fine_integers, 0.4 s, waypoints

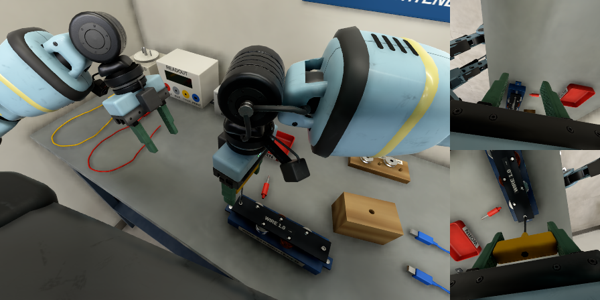R 380 69 143, 0 -1 -100, -96 27 -1, 75. L 419 270 156, -7 -34 -94, 98 -18 -1, 56. Base. Camera 175 27 483, 61 23 -76, 36 -93 0
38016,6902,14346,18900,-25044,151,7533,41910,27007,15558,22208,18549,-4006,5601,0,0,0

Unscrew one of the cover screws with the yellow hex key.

38017,6907,15016,10136,-29691,91,6364,41893,27017,15567,22209,18548,-4007,5600,-11,0,-3
